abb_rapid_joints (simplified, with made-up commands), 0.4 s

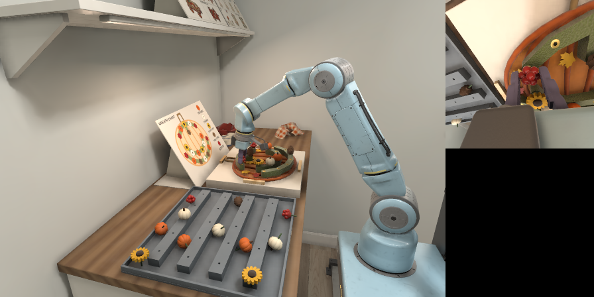R joints 11 24 -12 97 -7 61 -37, 553 -175 952, 14 -2 -99, -11 -99 0, 30. Torso joints 408. Base. Camera 291 802 1363, 30 -89 -34, -95 -31 -4
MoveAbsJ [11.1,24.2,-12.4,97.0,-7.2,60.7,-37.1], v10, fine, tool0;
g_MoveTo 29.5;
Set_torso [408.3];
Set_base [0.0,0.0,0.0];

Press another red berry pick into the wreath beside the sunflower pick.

MoveAbsJ [11.3,25.3,-12.2,98.4,-6.0,57.9,-36.7], v40, fine, tool0;
g_MoveTo 0.5;
Set_base [0.0,-0.2,0.0];
